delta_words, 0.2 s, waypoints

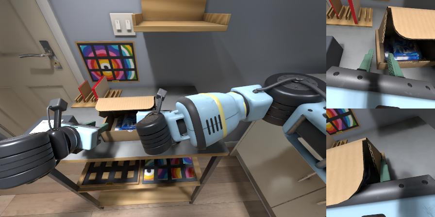R -30 308 354, -5 45 89, 100 3 4, 2. L -225 306 277, 6 54 84, 99 9 -13, 36. Base. Camera 1195, 0 64 77, 100 0 0

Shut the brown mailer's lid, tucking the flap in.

R right 1 down 2 tipnear 1 close 2 L right 7 up 16 near 18 tipnear 9 tipright 4 close 35 B500500500
